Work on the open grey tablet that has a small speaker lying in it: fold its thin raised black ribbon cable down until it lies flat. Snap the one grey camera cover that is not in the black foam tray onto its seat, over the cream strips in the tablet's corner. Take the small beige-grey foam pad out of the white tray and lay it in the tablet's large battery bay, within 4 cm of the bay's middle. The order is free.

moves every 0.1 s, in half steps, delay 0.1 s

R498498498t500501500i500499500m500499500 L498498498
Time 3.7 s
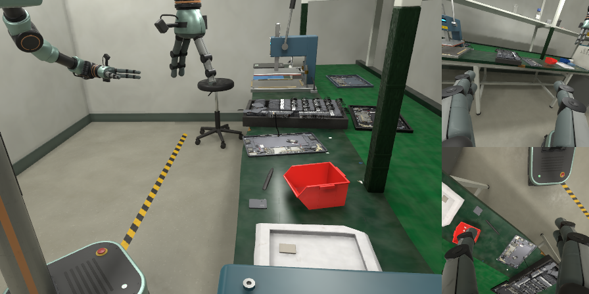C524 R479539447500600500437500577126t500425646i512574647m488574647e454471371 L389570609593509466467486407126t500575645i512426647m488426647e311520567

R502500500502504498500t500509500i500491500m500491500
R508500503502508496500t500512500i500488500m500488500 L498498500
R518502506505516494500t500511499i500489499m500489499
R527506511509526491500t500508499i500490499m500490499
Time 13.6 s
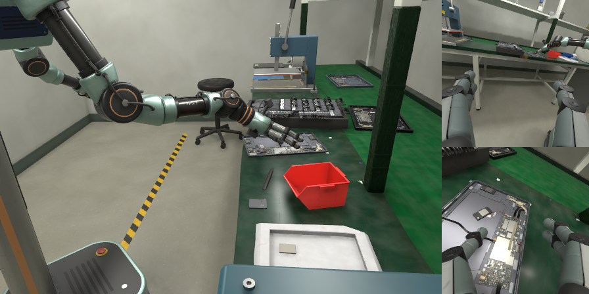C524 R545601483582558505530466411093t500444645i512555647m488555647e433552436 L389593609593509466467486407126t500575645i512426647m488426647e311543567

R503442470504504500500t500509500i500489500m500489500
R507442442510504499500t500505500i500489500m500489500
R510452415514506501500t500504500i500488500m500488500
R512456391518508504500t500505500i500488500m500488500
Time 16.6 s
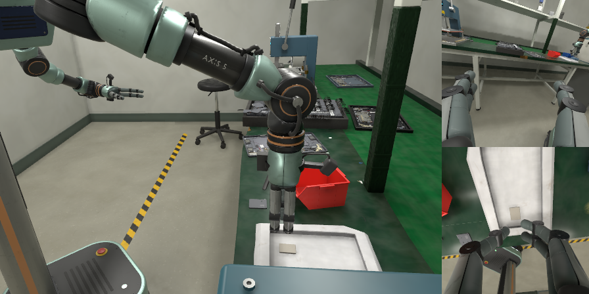C524 R522591372501600500479500402018t500482645i512517647m488517647e451495369 L389593608593510466467486407126t500575645i512426647m488426647e311543567

hold
R505512494500496502500
R511530491500494502500
R512546495500494500500
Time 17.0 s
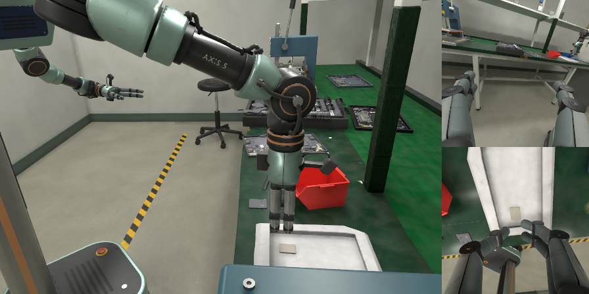C524 R522592371500600500480500402018t500482645i512517647m488517647e451498370 L389593608593509466467486407126t500575645i512426647m488426647e311543567

R511550495498494500500
R506546499
R500536502
R498518500
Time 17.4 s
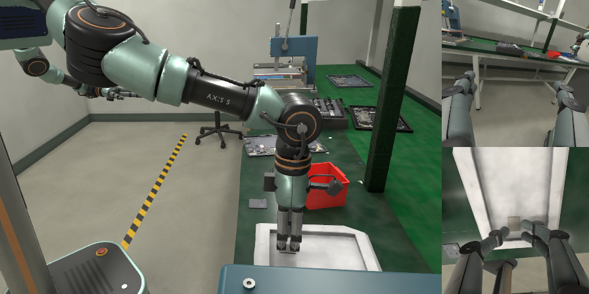C524 R525602371499600500484500401018t500482645i512517647m488517647e451514379 L389593608593510466467486407126t500575645i512426647m488426647e311543567

hold
hold
hold
R498500500
R498502500
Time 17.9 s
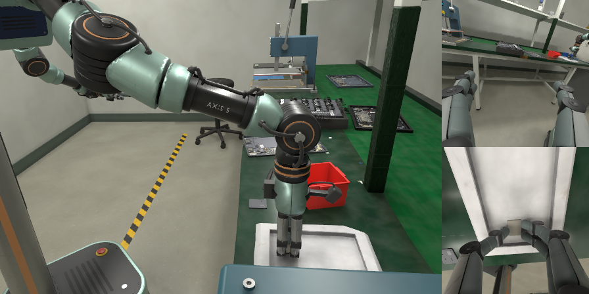C524 R525605371500600499484499401018t500482645i512517647m488517647e452516380 L389593608593510466467486407126t500575645i512426647m488426647e311543567

R498504500
hold
hold
hold
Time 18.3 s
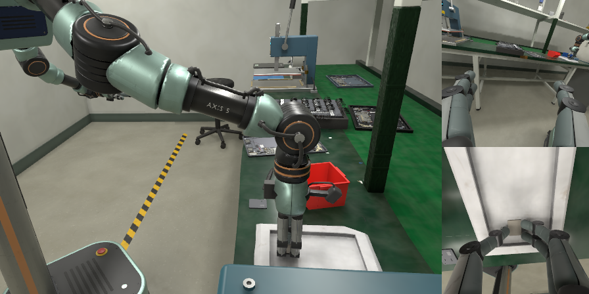C524 R525605371500600499484499401018t500482645i512517647m488517647e452516381 L389593608593509466467486407126t500575645i512426647m488426647e311543567

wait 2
Rt500504500i500495500m500495500
hold
R498500500t500504500i500495500m500495500
Rt500505500i500499500m500500499
Rt500505500i500501500m500501500
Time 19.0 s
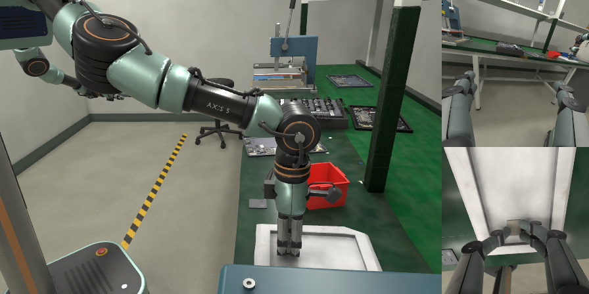C524 R525605371500600499484499401012t500485645i512513647m488514647e452516381 L389593608593509466467486407126t500575645i512426647m488426647e311543567

R496502500t500505500
R496502500t500504500
Rt500501499i500497499m500499499
R496502498t500504498i500495498m500496498
R496500498t500505497i500494498m500494498
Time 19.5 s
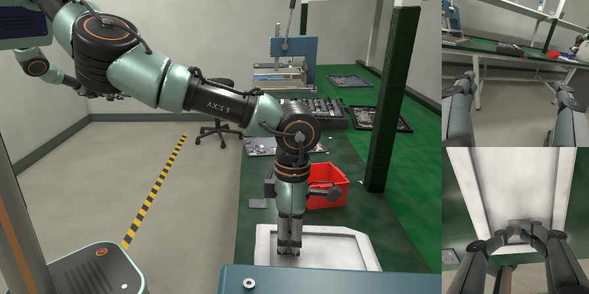C524 R525605371500600499484499401007t500490645i512514647m488515647e452516381 L389593609593509466467486407126t500575645i512426647m488426647e311543567

hold
Rm500496499
hold
hold
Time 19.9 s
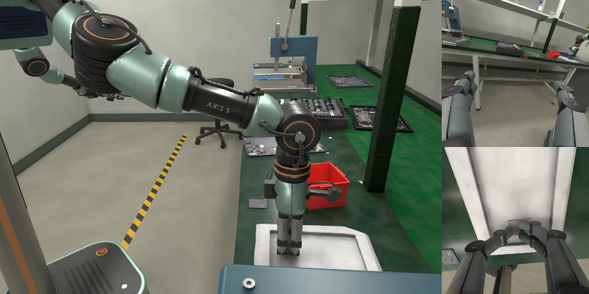C524 R525605371500600499484499401006t500489645i512512646m488513646e452516381 L389593608593509466467486407126t500575645i512426647m488426647e311543567

R498484500
R498470500
R500458502
R503452512500498498500
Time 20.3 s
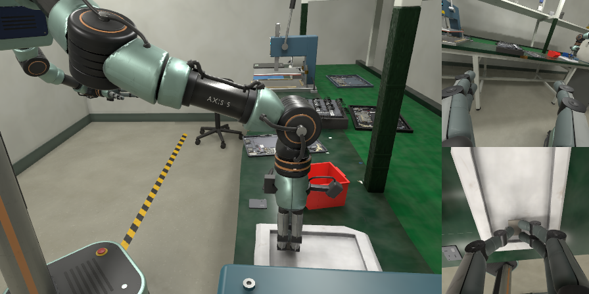C524 R525601371500600499484499401006t500489645i512512646m488513646e451514378 L389593608593510466467486407126t500575645i512426647m488426647e311543567

R509452529501498494500
R516454550499498490500
R523456574499496486500
R531456597500496482500
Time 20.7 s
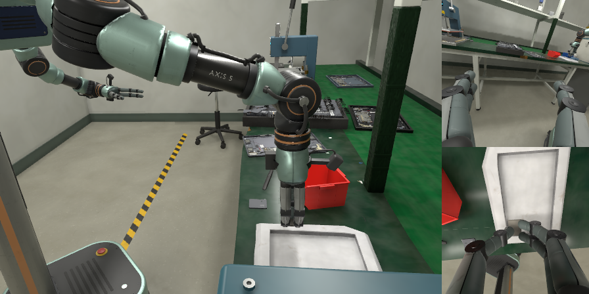C524 R528592378505600498485499401006t500489645i512512646m488513646e451506373 L389593608593509466467486407126t500575645i512426647m488426647e311543567

R536456610498494478500
R538456616498494476500
R533460622502494474500
R529466625505494472500
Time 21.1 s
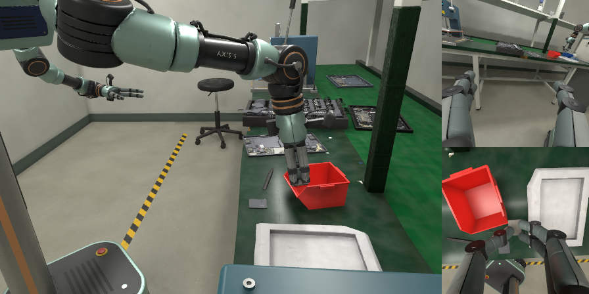C524 R536583402521598498490500401006t500490645i512512646m488513646e452506374 L389593608593510466467486407126t500575645i512426647m488426647e311543567

R523474627505494470500
R518480630507492468500
R512488628509492467500
R510494629511492467500
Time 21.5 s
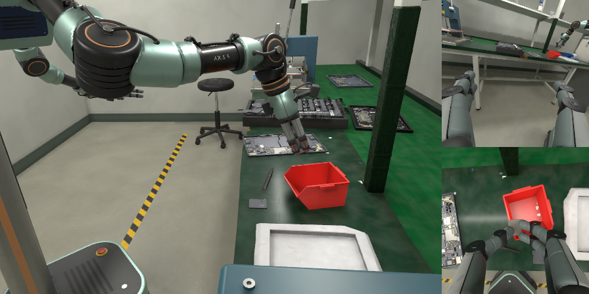C524 R541578429541591503495506400006t500490645i512512646m488513646e451519382 L389593608593510466467486407126t500575645i512426647m488426647e311543567

R506500629513492469500
R502506629510492475500
R496514628505492484500
R492522632502492496500
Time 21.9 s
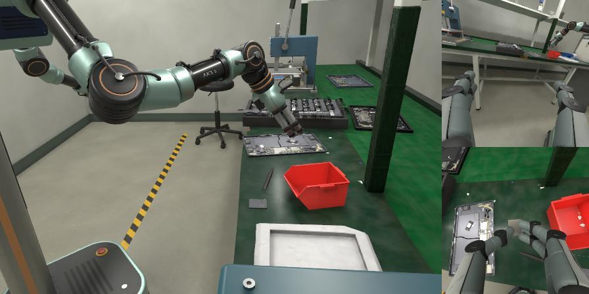C524 R543579456557581513503513401006t500490645i512512646m488513646e447536398 L389593608593510466467486407126t500575645i512426647m488426647e311543567

R489532625497494510500
R487540623492496523500
R484544613489496533500
R481542601487496537500
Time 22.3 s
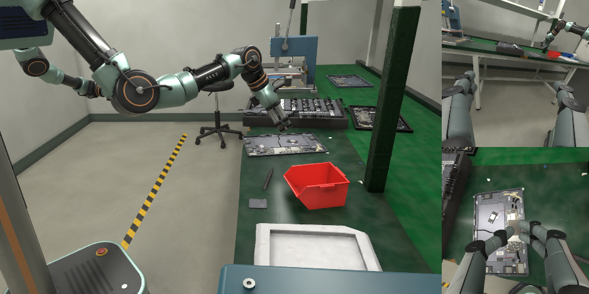C524 R541586479551585513505511401006t500490645i512512646m488513646e446545428 L389593609593510466467486407126t500575645i512426647m488426647e311543567

R481538581487496537500
R484532565489498533500
R488526547492498525500
R489520537492500519500
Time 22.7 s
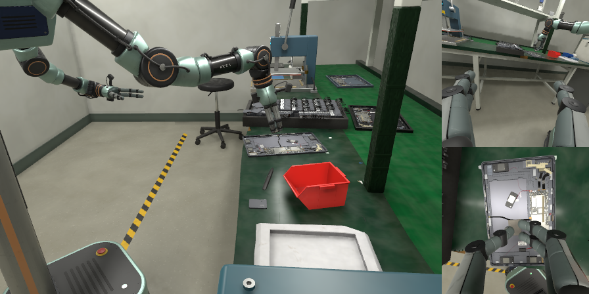C524 R537595499525597504506503400006t500490645i512512646m488513646e454535452 L389593609593509466467486407126t500575645i512426647m488426647e311543566

R492512523495500514500
R495504510
hold
hold
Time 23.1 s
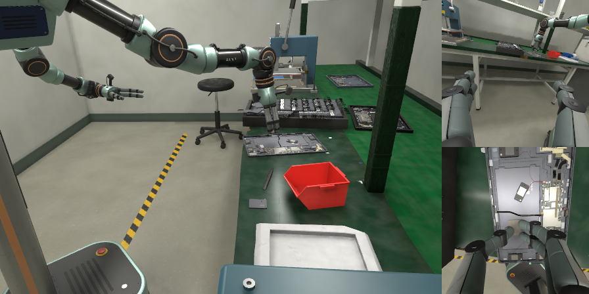C524 R536598504517599501506500400006t500490645i512512646m488513646e459525461 L389593609593509466467486407126t500575645i512426647m488426647e311543566

hold
hold
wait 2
R498498496
hold
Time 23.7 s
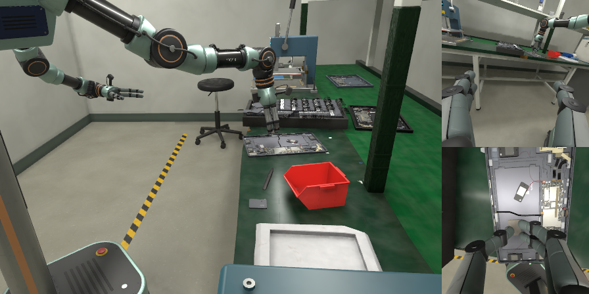C524 R536598503517599501506500400006t500490645i512512646m488513646e459525461 L389593609593509466467486407126t500575645i512426647m488426647e311543566

R498498496
hold
hold
R498506500
R496516502
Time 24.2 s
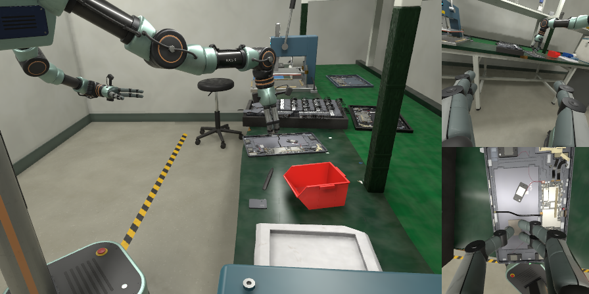C524 R536598503517599501506500400006t500490645i512512646m488513646e459525461 L389593609593509466467486407126t500575645i512426647m488426647e311543566

R496522502
R498522500500502500500
R498520500
R498516500
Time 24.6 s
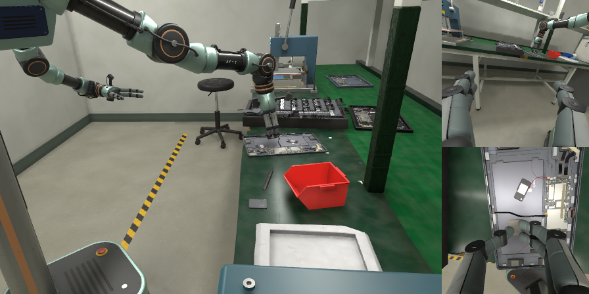C524 R536603504517599501505500400006t500490645i512512646m488513646e460522463 L389593609593509466467486407126t500575645i512426647m488426647e311543566

R496510498
Rt500505498
Rt500503499i500497499m500498499
Rt500497500i500501500m500501500
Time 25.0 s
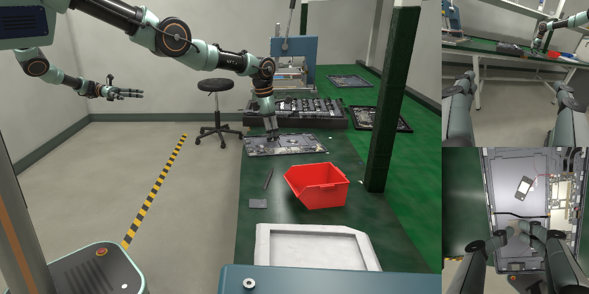C524 R536605504517599501505500400006t500490645i512512646m488513646e462519465 L389593609593509466467486407126t500575645i512426647m488426647e311543566

Rt500493500i500504500m500504500
Rt500492501i500505501m500505501
hold
Ri500502500
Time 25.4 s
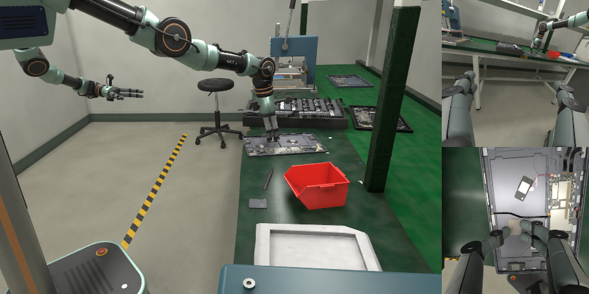C524 R536605504517599501505500400016t500483645i512516647m488516646e462519465 L389593609593509466467486407126t500575645i512426647m488426647e311543566

hold
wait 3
R496496496
hold
hold
